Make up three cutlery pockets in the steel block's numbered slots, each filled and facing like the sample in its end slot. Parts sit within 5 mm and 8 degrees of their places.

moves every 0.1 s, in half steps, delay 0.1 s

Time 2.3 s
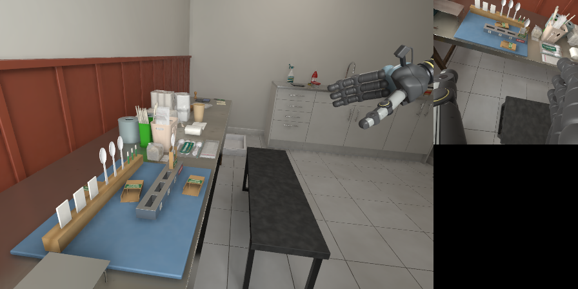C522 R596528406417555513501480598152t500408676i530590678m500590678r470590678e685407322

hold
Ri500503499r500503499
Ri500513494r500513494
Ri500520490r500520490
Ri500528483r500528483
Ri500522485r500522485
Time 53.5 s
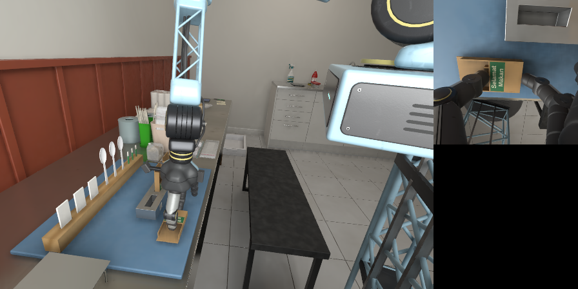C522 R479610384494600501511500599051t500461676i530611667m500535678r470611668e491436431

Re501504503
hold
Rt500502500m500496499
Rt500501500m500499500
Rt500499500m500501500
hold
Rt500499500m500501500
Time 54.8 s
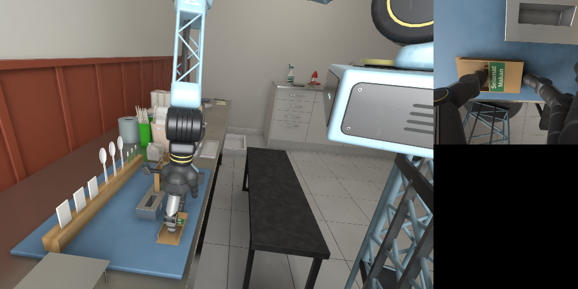C522 R479610384494600501511500599061t500456675i530611667m500540678r470611668e491436431

R500480500
R500464500t500500501i500504498m500501500r500504497
R500470500t500502501i500509494r500509494
Ri500510493r500510492
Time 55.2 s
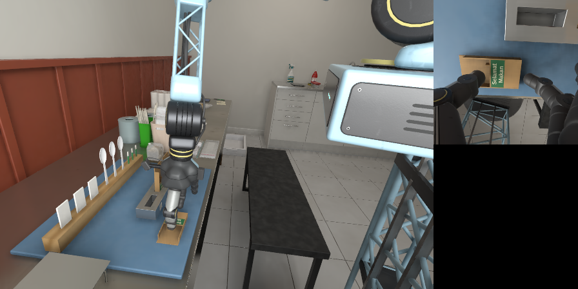C522 R479605384493600501511500599063t500454676i530615665m500541678r470615665e492430429

R500500500i500508493m500501500r500509493
Ri500506495r500506495
Rt500499500m500502500
Rt500498500m500503500r500501499
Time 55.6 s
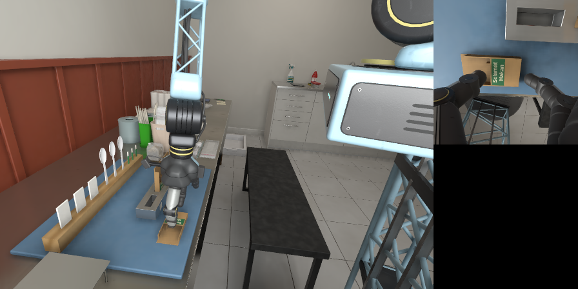C522 R479605384494600501511500599063t500456676i530624657m500542678r470624657e492430429

R501500498
hold
Rr500502498
hold
hold
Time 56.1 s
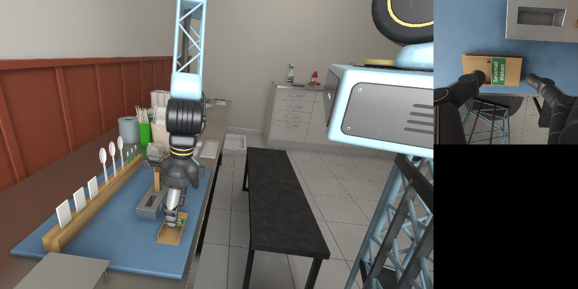C522 R479605383494600501511500599066t500454676i530624657m500544678r470623659e492430429

R500512500
R500524500
R500528500
R500524500
hold
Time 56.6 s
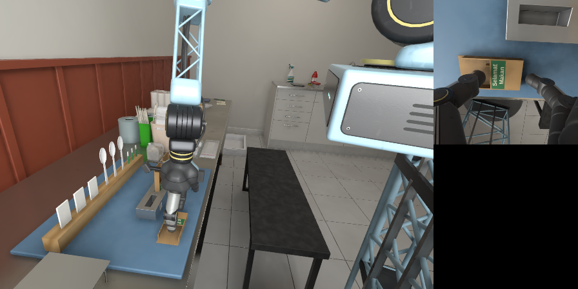C522 R479609383494600501511500599066t500454676i530624657m500544678r470623659e491436430

hold
R500504500
Rt500499500
Rt500501500m500498500r500502498
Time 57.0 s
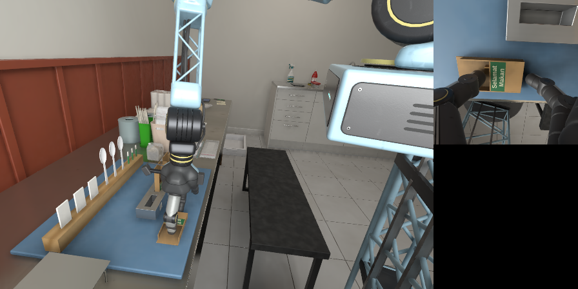C522 R479610383494600501511500599066t500454676i530624657m500544678r470623659e491436431

R500502500t500505500m500495500
R500500500
Rm500495500
R502502501t500505500m500495500
Rt500502500m500498500
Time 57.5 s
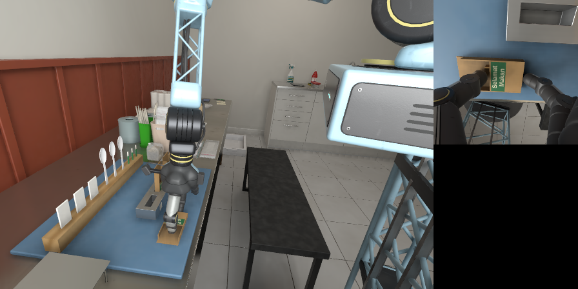C522 R479610383494600501511500599058t500458676i530624657m500539678r470622660e491436431

Rt500503499i500495504m500496499r500500499
Ri500493506r500498502
Rt500503500i500493506m500496499r500497502
R500502500i500492506r500499501
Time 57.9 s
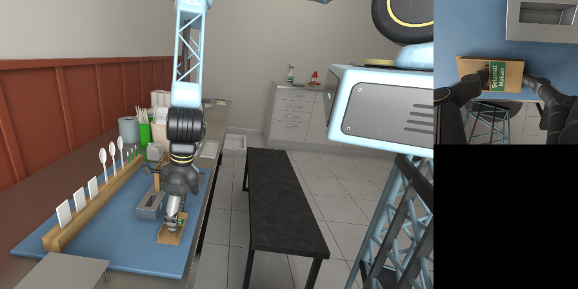C522 R479610384494600501511500599054t500460675i530620661m500537678r470618663e491436431

R500498500
R500484500t500502500m500496500r500501499
R500470500t500503500i500497502
R500476500m500496500
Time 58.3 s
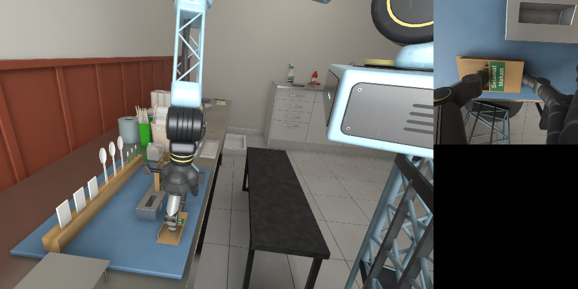C522 R479607384493600501511500599052t500461676i530613666m500536678r470616664e492432430

R500496500i500498502r500498501
R499520502m500495499r500497502
R499530502t500503499r500496503
R501522498i500500499r500496503
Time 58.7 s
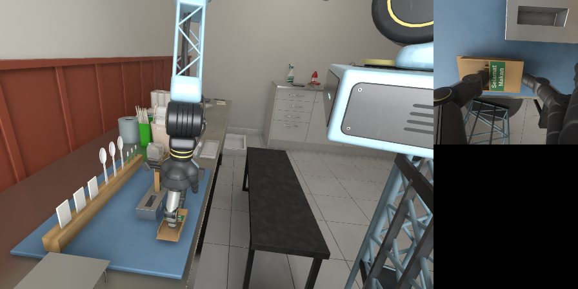C522 R479609384494600501511500599051t500461676i530611668m500535678r470614665e491435430

hold
hold
Ri500500501
Rt500502500i500499501m500496499
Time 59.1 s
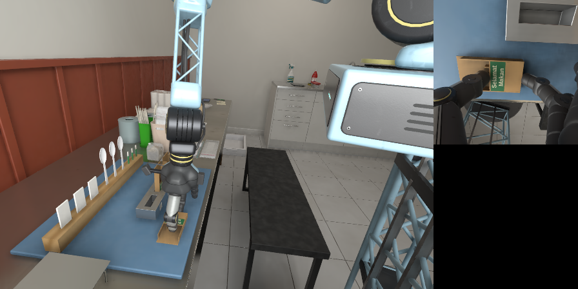C522 R479610384494600501511500599051t500462675i530611667m500536678r470611668e491436431

Rt500501500i500499501m500499500
Rt500499500i500501499m500501500
Ri500501499
Rt500499500
Rt500498500i500499500m500501500
Rt500496500m500503500
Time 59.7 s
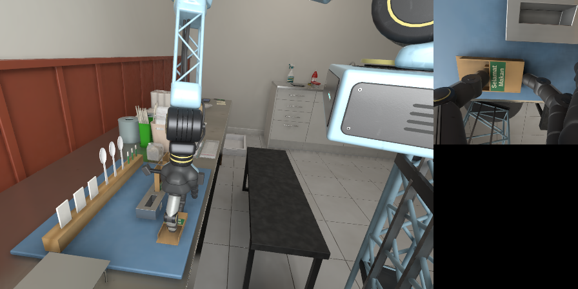C522 R479610384494600501511500599054t500460675i530611668m500538678r470611668e491436431

Rt500495500m500504500
Rt500495500m500503500
R500500500t500495500
R500496500
R500480500
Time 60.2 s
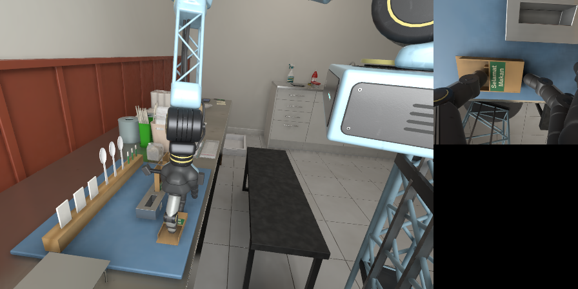C522 R479610384494600501511500599062t500456675i530610667m500541678r470611668e491436430

R500464500t500501501i500506496m500501500r500506496
R500470500i500510493r500510493
Ri500510493r500510492
R499500502i500508494
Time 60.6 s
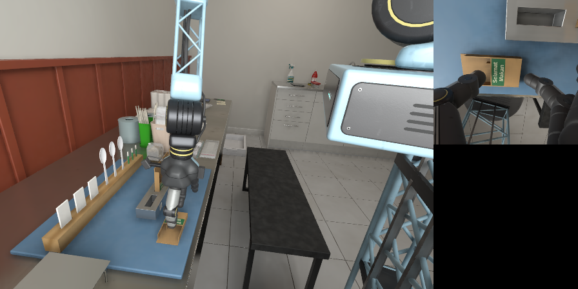C522 R479605383493600501511500599063t500455676i530617663m500541678r470618663e492430428

Ri500505496r500505496
Rt500498500m500502500
Rm500503500r500505496
Ri500501499
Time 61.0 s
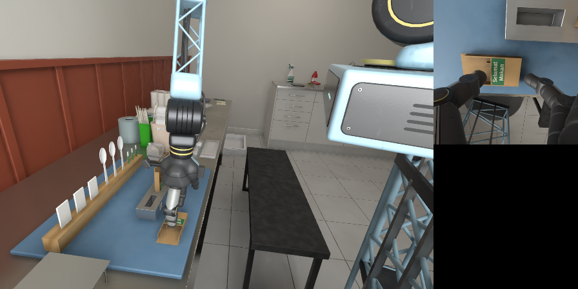C522 R479605384494600501511500599063t500456676i530624658m500542678r470622659e492430428

R501500498
Rr500502498
hold
hold
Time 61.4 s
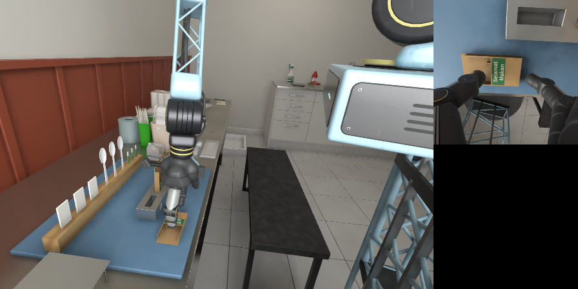C522 R479605383494600501511500599066t500454676i530624657m500544678r470623659e492430428

R500512500
R500524500
R500528500
R501524498
hold
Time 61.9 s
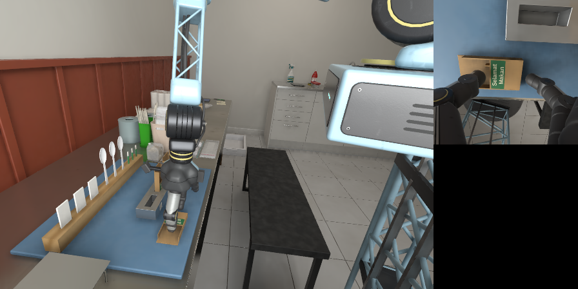C522 R479609384494600501511500599066t500454676i530624657m500544678r470623659e491435430

R500504500
hold
Rt500499500
Rt500501500m500498500r500502498
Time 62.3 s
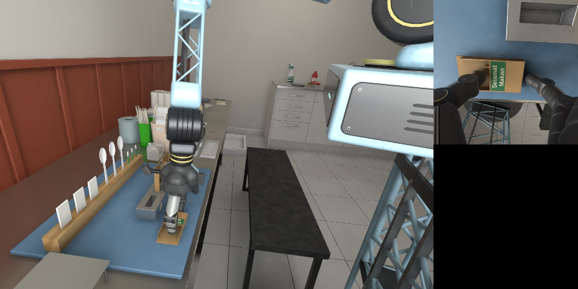C522 R479610383494600501511500599066t500454675i530624657m500544678r470623659e491436430

Rt500505500m500495500
R500500500
Rm500495500
R500502500t500505500m500495500
Rt500501500m500499500
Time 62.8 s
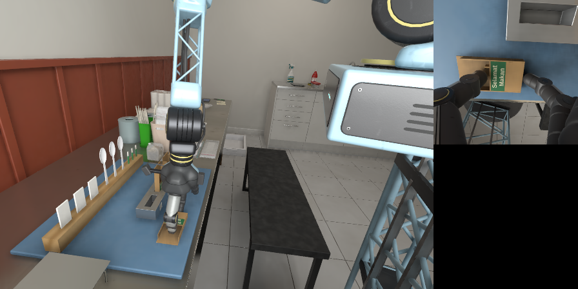C522 R479610383494600501511500599057t500458676i530624657m500538678r470622659e491436430

Rt500503500i500497503m500496499r500500499
Ri500494505r500498502
Rt500503500i500493506r500497502
Rm500496500r500499501
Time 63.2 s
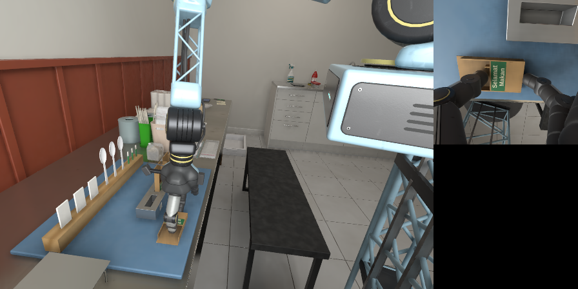C522 R479610383494600501511500599056t500459676i530621661m500538678r470619662e491436430

R500500500t500503500i500495504r500499501
R500484500m500496500
R500470500t500503500m500496500
R500476500i500498501m500496499
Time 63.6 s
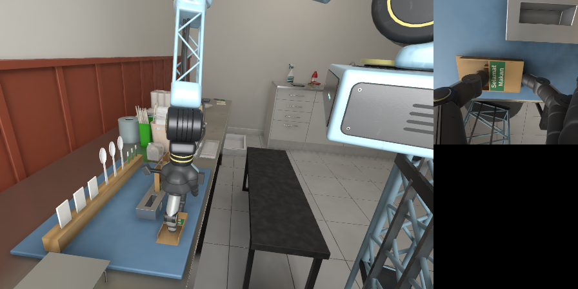C522 R479608383494600501511500599052t500460676i530615665m500536678r470617664e491432429

R502496501t500504499
R499520502i500498501m500495499
R499528502i500497502
R500522500t500503500
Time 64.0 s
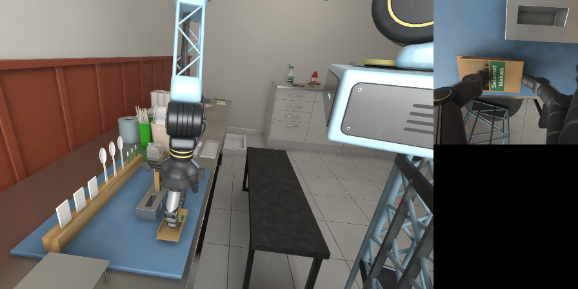C522 R479609384494600501511500599051t500461675i530613666m500535678r470617664e491434429

hold
hold
Rt500501500m500498500
R500502500t500500499i500501500m500500501
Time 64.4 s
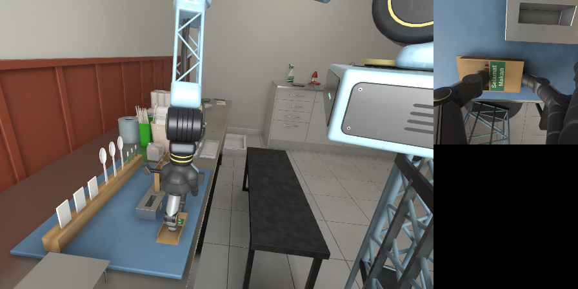C522 R479610384494600501511500599051t500462676i530611668m500536678r470617664e491435430

R500502500502500501500t500499500m500501500
hold
Rt500499500i500500499m500501499
Rt500498500i500499500m500501500
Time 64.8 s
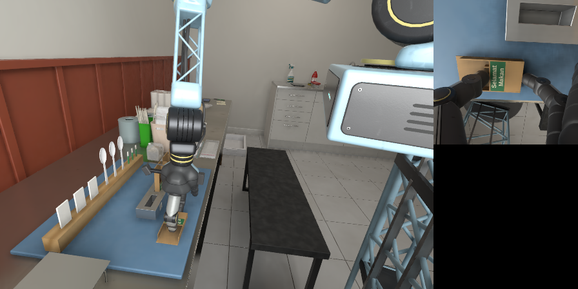C522 R479610384493600501511500599054t500461675i530611668m500537678r470617664e491436430

Rt500495500i500500499m500504500
Rt500494500
Rt500494500
hold
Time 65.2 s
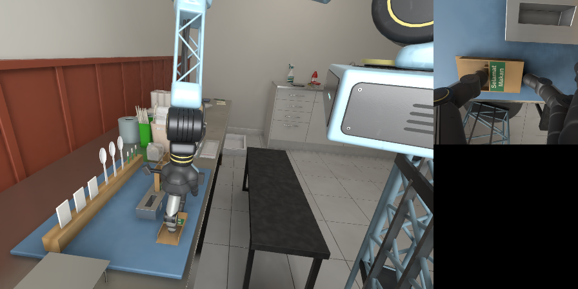C522 R479610384493600501511500599061t500457675i530611667m500541678r470617664e491436430

R500490500
R500470500
R500464500t500500501i500504497m500501500r500502498
Rt500502501i500508494r500505496
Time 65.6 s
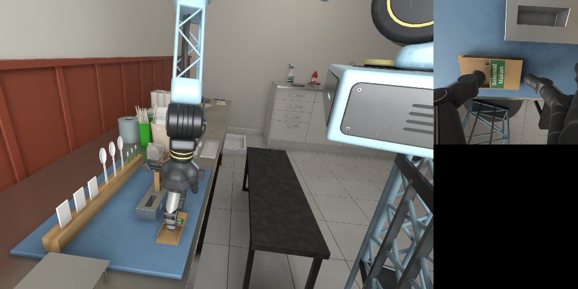C522 R479605384493600501511499599064t500454675i530612666m500541678r470617664e492430429

R500496500i500509493r500505495
Ri500508494r500505496
Ri500506496r500505496
Rt500498500i500504497m500503500
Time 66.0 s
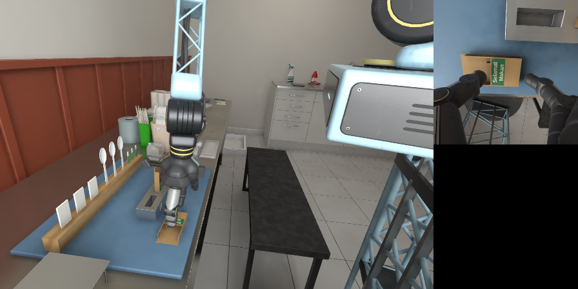C522 R479605384493600501511499599062t500456676i530623658m500541678r470620661e492430428

R500500500r500505496
R501500498500502500500
Rm500501500
Rt500499500
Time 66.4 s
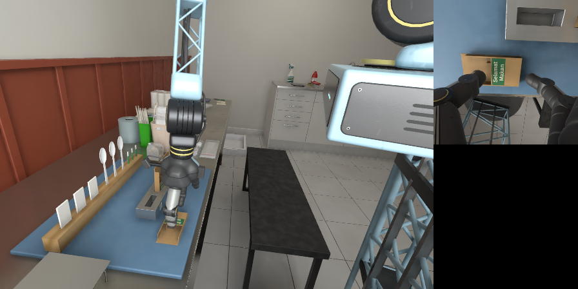C522 R479605383493600501512499599066t500454676i530624657m500544678r470624657e492430428

hold
hold
R500512500e500516510
R498524499e497530512
R500528500e497534512
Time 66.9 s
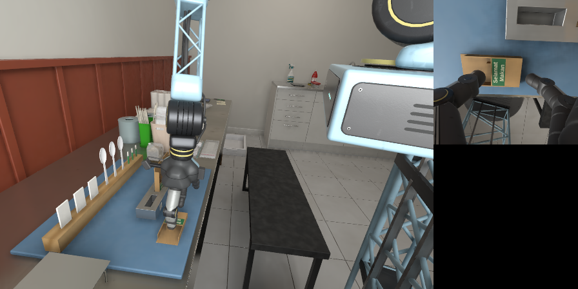C522 R479607383493600501512499599066t500454676i530624657m500544678r470625657e492433430

R500522500e498526511
R500512500
hold
hold
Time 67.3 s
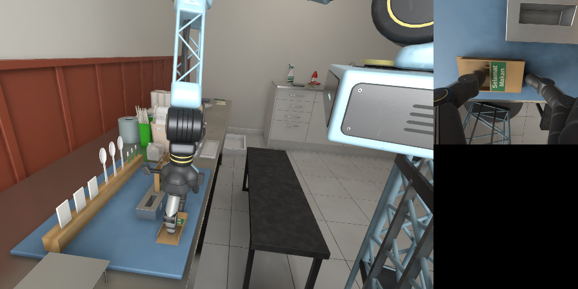C522 R479610383493600501512500599066t500454676i530624657m500544678r470625657e491436431

hold
Rt500501500m500498500
R500500500t500505500m500495500
R500502500
Rt500505500m500495500
Rt500505500m500495500
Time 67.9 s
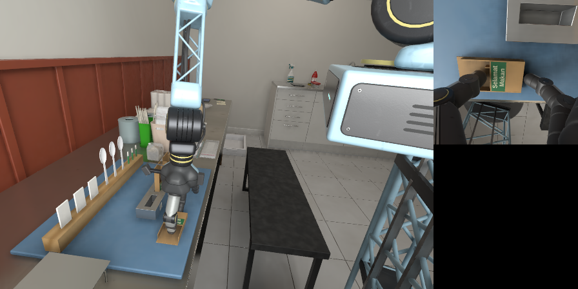C522 R478610383493600501512500599060t500457676i530624657m500540678r470625657e491436431

Rt500505500
Rt500502500i500498502m500496499r500498502
Ri500494505r500495504
Rt500503500i500493506m500495499r500494505
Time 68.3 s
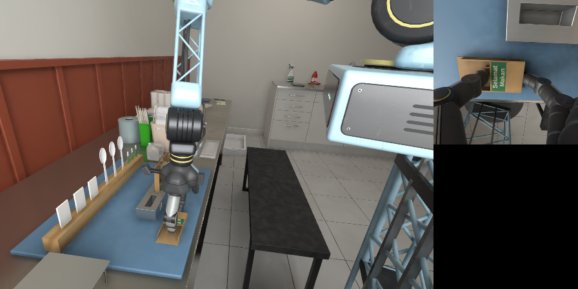C522 R479610383493600501512500599055t500460676i530624658m500538678r470624658e491436431

R502500501i500494505r500495504
R500484500i500494504r500493505
R500470500m500495500r500493505
Rt500503500i500496503r500494504
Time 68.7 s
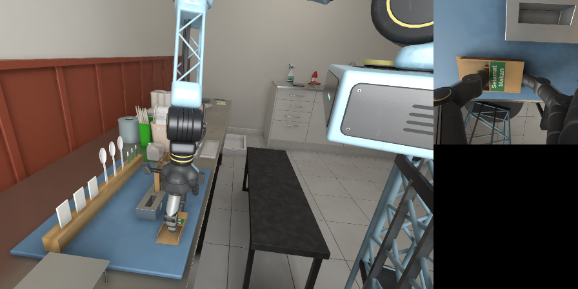C522 R478608383493600501512500599052t500461676i530615665m500536678r470616664e492433430

R502498501500498500500i500497502r500496503
R502520501i500497502m500495499
R500528500t500504499
R500520500t500503499
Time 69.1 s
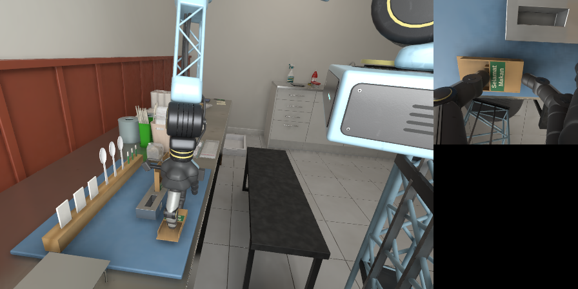C522 R479609384493600501511500599051t500461676i530611667m500536678r470611667e491435430

Ri500501499m500496499r500501499
Ri500502499
Ri500501499m500495499
R500502500t500502500m500496499
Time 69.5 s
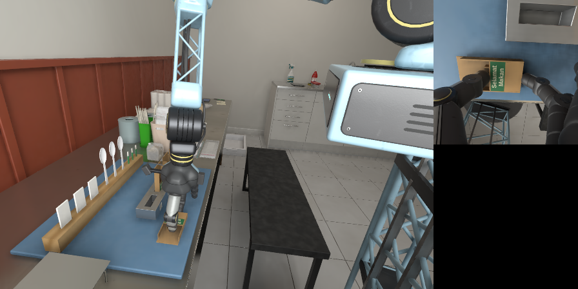C522 R479610384493600501511500599051t500462675i530611667m500536678r470612667e491436431

Rt500501500i500499501m500499500r500499500
Rt500499500m500501500
hold
Rt500499500i500499500m500501500
Rt500498500m500501500
Rt500496500m500503500
Rt500494500m500504500
